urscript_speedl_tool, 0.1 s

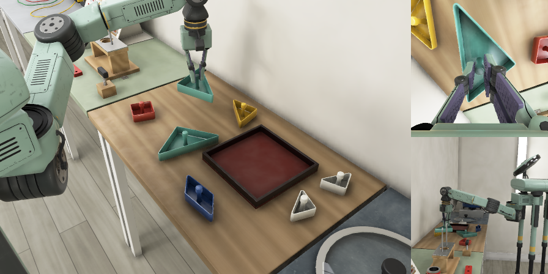R -30 508 951, 0 100 1, -99 0 -16, 14. Base. Camera 635, -1 62 78, 100 1 0

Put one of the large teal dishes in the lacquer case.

speedl(in_tool([0.193, -0.021, -0.001, -0.08, -0.03, -1.42]), a=5)
rq_move(255)
set_base([0.000, 0.000, 0.00])
